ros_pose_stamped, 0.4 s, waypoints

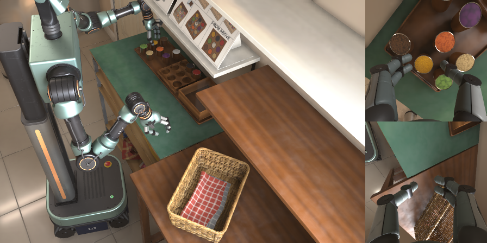R 428 -247 173, 43 7 -90, 90 0 43, 33, tips 0 -26 145, 12 25 147, -12 25 146. L 533 525 74, 19 -12 -97, -51 -86 0, 57, tips 0 37 145, 12 -36 146, -12 -36 146. Base. Camera 247 -1308 1484, 16 63 -76, 97 -22 3
right_pose: {position: {x: 0.4278, y: -0.2474, z: 0.1728}, orientation: {x: 0.685, y: 0.694, z: 0.178, w: 0.131}}
right_gripper: {position: 0.0334}
right_thumb: {thumb_x: 0.0000, thumb_y: -0.0259, thumb_z: 0.1454}
right_index: {index_x: 0.0115, index_y: 0.0247, index_z: 0.1466}
right_middle: {middle_x: -0.0115, middle_y: 0.0245, middle_z: 0.1463}
left_pose: {position: {x: 0.5332, y: 0.5253, z: 0.0744}, orientation: {x: 0.958, y: -0.263, z: 0.110, w: 0.031}}
left_gripper: {position: 0.0566}
left_thumb: {thumb_x: 0.0000, thumb_y: 0.0373, thumb_z: 0.1454}
left_index: {index_x: 0.0115, index_y: -0.0363, index_z: 0.1465}
left_middle: {middle_x: -0.0115, middle_y: -0.0365, middle_z: 0.1463}
base: {forward: 0.0000, left: 0.0000, turn_left: 0.000}

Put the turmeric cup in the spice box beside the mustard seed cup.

right_gripper: {position: 0.0335}
right_thumb: {thumb_x: 0.0000, thumb_y: -0.0260, thumb_z: 0.1454}
right_index: {index_x: 0.0115, index_y: 0.0248, index_z: 0.1465}
right_middle: {middle_x: -0.0115, middle_y: 0.0246, middle_z: 0.1463}
left_pose: {position: {x: 0.5281, y: 0.5336, z: 0.0479}, orientation: {x: 0.958, y: -0.263, z: 0.109, w: 0.031}}
left_gripper: {position: 0.0572}
left_thumb: {thumb_x: 0.0000, thumb_y: 0.0376, thumb_z: 0.1454}
left_index: {index_x: 0.0115, index_y: -0.0366, index_z: 0.1465}
left_middle: {middle_x: -0.0115, middle_y: -0.0368, middle_z: 0.1464}
base: {forward: 0.0000, left: -0.0001, turn_left: 0.000}
